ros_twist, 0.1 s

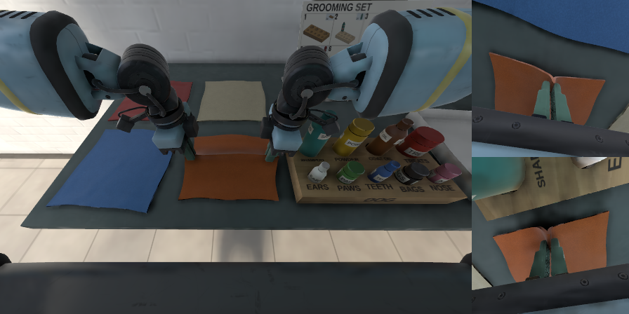R 466 -90 48, 0 10 -100, -100 3 0, 5. L 470 120 49, 0 -10 -99, 100 -2 0, 5. Base. Head 0 54. Camera 221 0 384, 58 0 -81, 0 -100 0

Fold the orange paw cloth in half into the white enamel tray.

right_twist: {linear: {x: 0.006, y: 0.003, z: 0.128}, angular: {x: 0.00, y: 0.00, z: 0.00}}
right_gripper: {position: 0.005}
left_twist: {linear: {x: -0.002, y: 0.002, z: 0.126}, angular: {x: 0.00, y: 0.00, z: 0.00}}
left_gripper: {position: 0.004}
cmd_vel: {linear: {x: 0.000, y: 0.000}, angular: {z: 0.00}}
head: {pan: 0.00, tilt: 0.00}
